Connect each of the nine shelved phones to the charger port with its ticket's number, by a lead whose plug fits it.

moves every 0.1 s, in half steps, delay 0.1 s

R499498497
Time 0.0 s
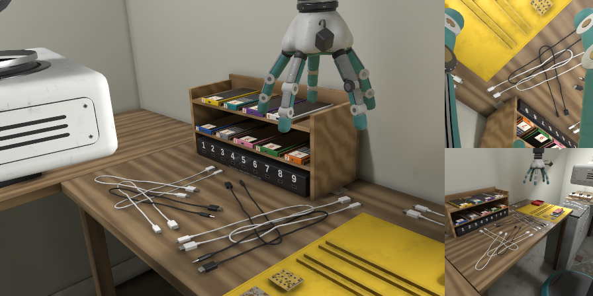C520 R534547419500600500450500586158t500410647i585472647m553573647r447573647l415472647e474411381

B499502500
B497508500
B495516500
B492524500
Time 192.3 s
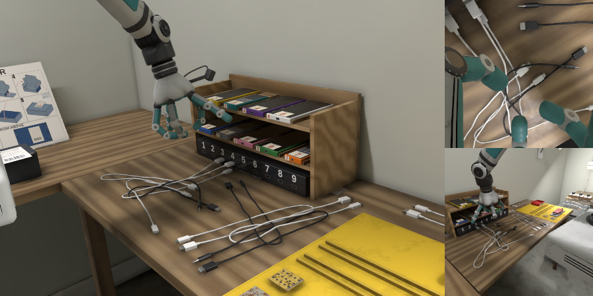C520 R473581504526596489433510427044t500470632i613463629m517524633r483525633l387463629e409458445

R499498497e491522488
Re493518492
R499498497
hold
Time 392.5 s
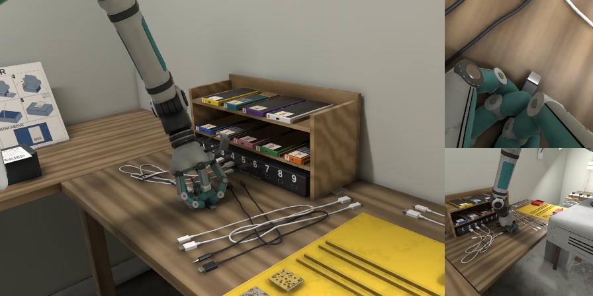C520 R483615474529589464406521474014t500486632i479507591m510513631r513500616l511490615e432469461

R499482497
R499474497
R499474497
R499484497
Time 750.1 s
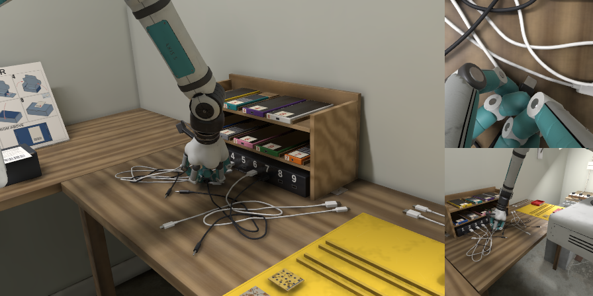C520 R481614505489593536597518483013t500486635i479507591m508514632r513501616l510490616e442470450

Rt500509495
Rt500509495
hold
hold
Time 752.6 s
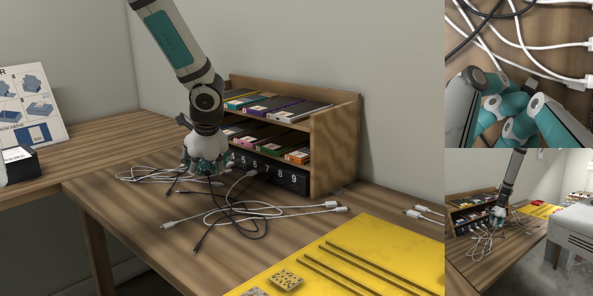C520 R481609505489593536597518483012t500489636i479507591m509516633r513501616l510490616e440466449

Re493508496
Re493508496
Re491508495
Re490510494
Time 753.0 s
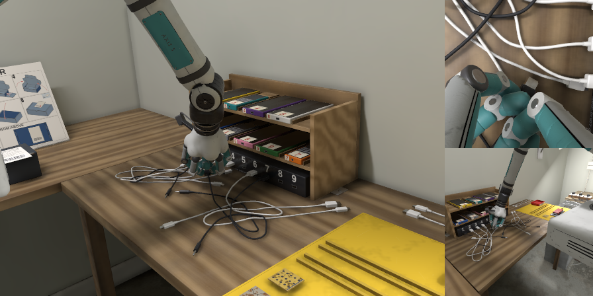C520 R481609505489593536597518483013t500489636i479507591m509516633r513501616l510490616e439467448

Re488512493
Re488512493
Re488514493
Re486514492
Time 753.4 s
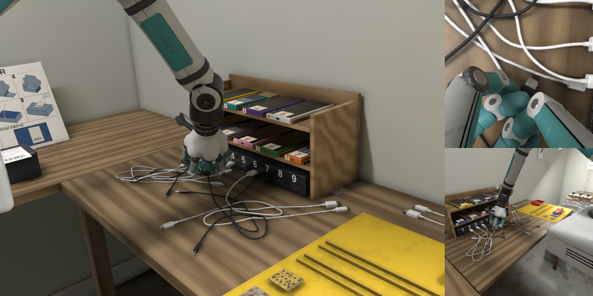C520 R481609505489593536597518483013t500488636i479507591m509516633r513501616l510490616e437470446

Re485516489
Re484518489
Re484520489
R498496499e484520489
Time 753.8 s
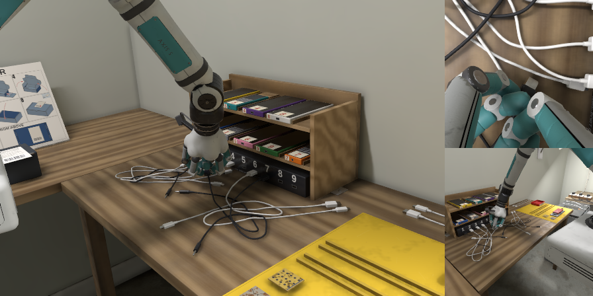C520 R481609505489593536597518483013t500489636i479507591m509516633r513501616l510490616e433473444

Re484520489
Re484522489
Re484522489
Re484522489
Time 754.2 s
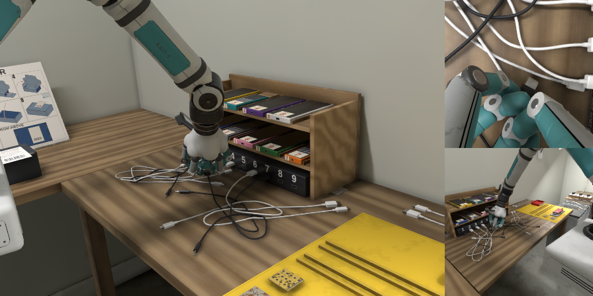C520 R481609505489593536597518483012t500489636i479507591m509516633r513501616l510490616e429477441

Re485524489
Re485524489
Re485524489
Re485524489
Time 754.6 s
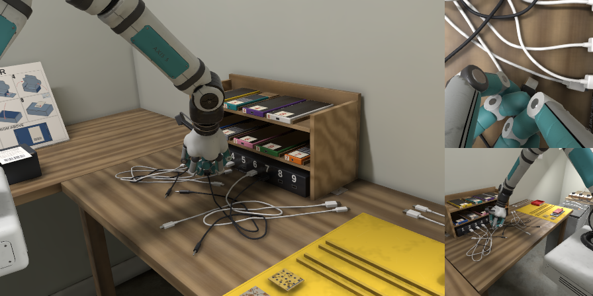C520 R481608505489593536597518483012t500489636i479507591m509516633r513501616l510490616e425483438

Re485526489
Re485528489
Re485528489
R499498497e485528489
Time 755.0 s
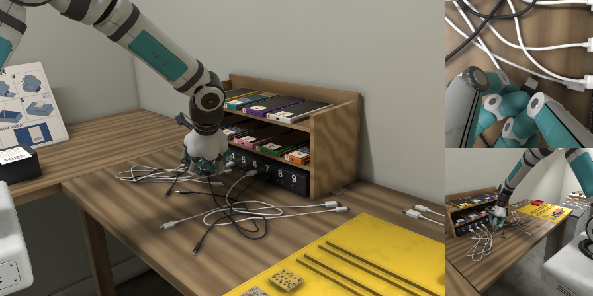C520 R481608505489593536597518483013t500488636i479507591m509516633r513501616l510490616e421489435

Re485530489
Re485530489
Re487530490
Re487530490
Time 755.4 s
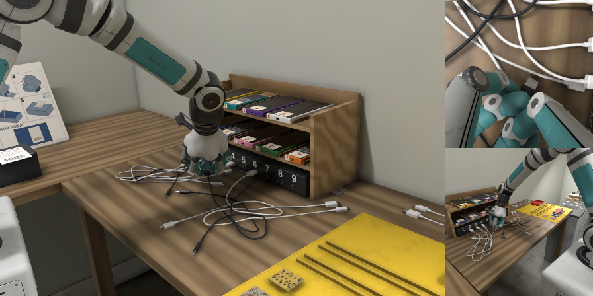C520 R481609505489593536597518483013t500489636i479507591m509516633r513501616l510490616e417495433

Re487532490
Re489530491
Re492526493
R499500497e493520496
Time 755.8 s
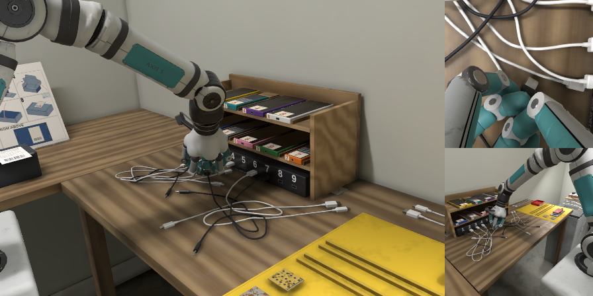C520 R481608505489593536597518483012t500489636i479507591m509516633r513501616l510490616e414501431

Re495518497
Re495516497
Re497514498
R501500498
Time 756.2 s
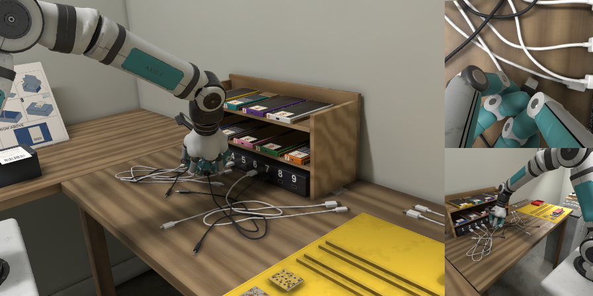C520 R481609505489593536597518483012t500489636i479507591m509516633r513501616l510490616e413505430

Re498510499
R499500497
hold
hold
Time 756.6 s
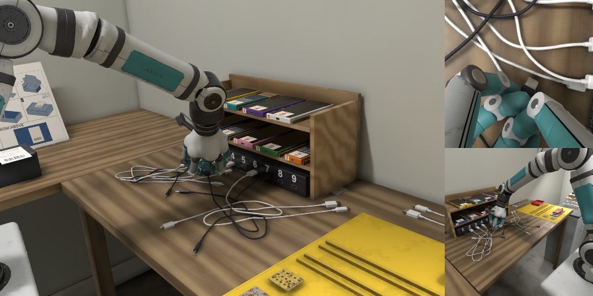C520 R481609505489593536597518483013t500489636i479507591m509516633r513501616l510490616e413506429

hold
R497498489500506500500
R495498476500514500500
R492494466501524498500
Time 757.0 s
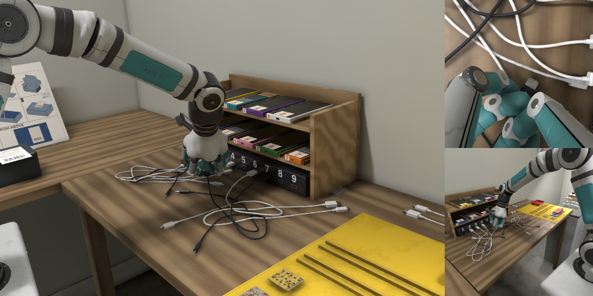C520 R481609504490593536596518480013t500488636i479507591m509516633r513501616l510490616e412506429

R489494457499530497500
R486494456499532497500
R485494457499532497500
R481496460501532498500
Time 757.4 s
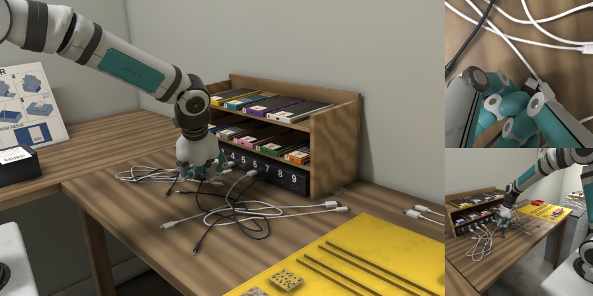C520 R478608494502593537588516456013t500489636i479507591m509516633r513501616l510490616e402501421

R479498463500534500500
R477498464500534500500
R474498465500532500500
R473498467500532500500
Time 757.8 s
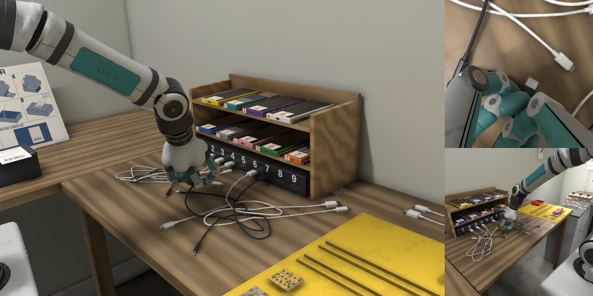C520 R474608487510593536576516437012t500489636i479507591m509516633r513501616l510490616e395499416

R477498471498530499500
R491500491500526500500
R508500511500520500500
R525502532499512502500
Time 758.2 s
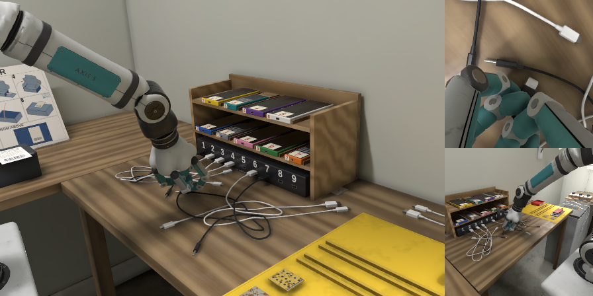C520 R471608483518593533561516422012t500489636i479507591m509516633r513501616l510490616e388497412

R536502545499508502500
R531502543500506500500
R522500531
R511498513
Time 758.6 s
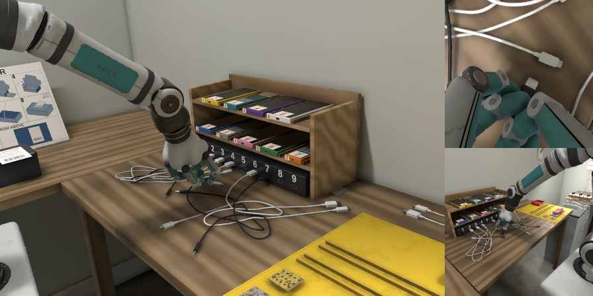C520 R478608492519593531556516419013t500488636i479507591m509516633r513501616l510490616e395499418

hold
hold
R499498497
R501498498
R507500504503500499500
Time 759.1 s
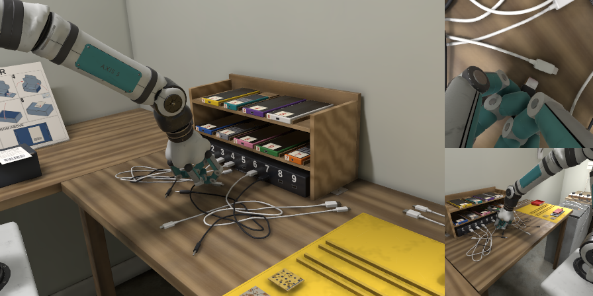C520 R479608493520593532556516419013t500489636i479507591m509516633r513501616l510490616e397499419

R516500509504500497500
R523502515505500496500
R530504519506500497500
R529504518506498497500
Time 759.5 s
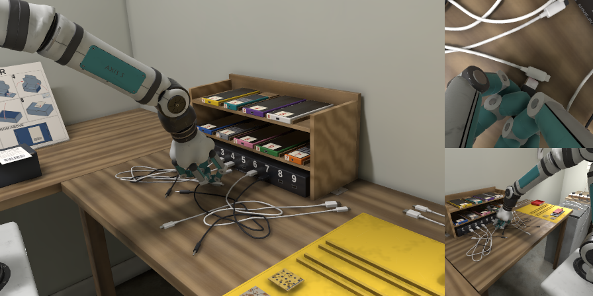C520 R482609496521592534556517419012t500489636i479507591m509516633r513501616l510490616e399500421

R523504513
R510506506
R502508501
R499508497
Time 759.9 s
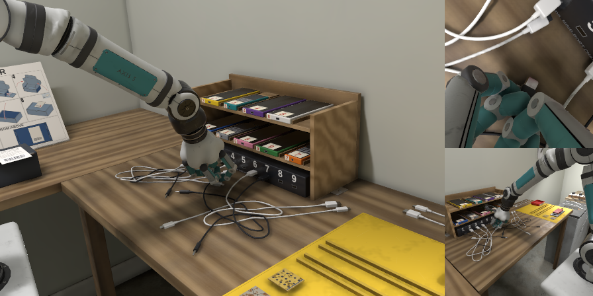C520 R487611500522591536557518420012t500489636i479507591m509516633r513501616l510490616e403502424

R499506497
hold
hold
hold
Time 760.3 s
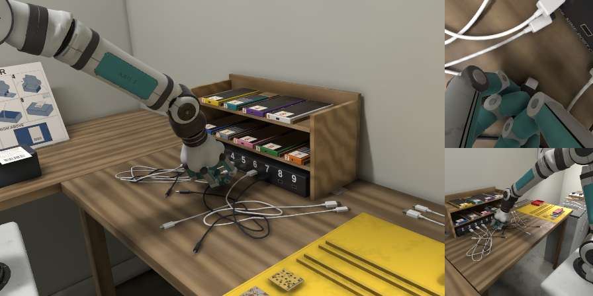C520 R487612500522591536557518420013t500489636i479507591m509516633r513501616l510490616e404502424

hold
Rt500504497m498495497r500498499l501502499
hold
hold
Rl501502499
hold
Rt500503498m499497498
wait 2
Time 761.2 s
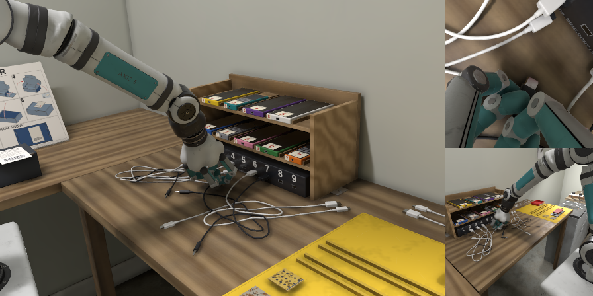C520 R487612499522591536557518420013t500489636i479507592m509516633r514501617l510489617e404502424

hold
Rt500499500m500501500r500498499
Rm501500500
Rm502501501
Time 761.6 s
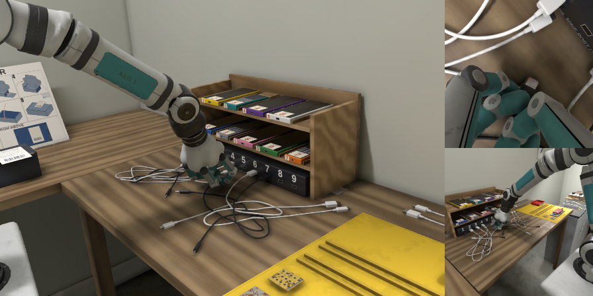C520 R487612499522591536557518420014t500488636i480507592m509517633r514501617l510489617e404502424

Rt500499500
Rm502501501
Rt500499500l501502499
Rt500499500m502501501
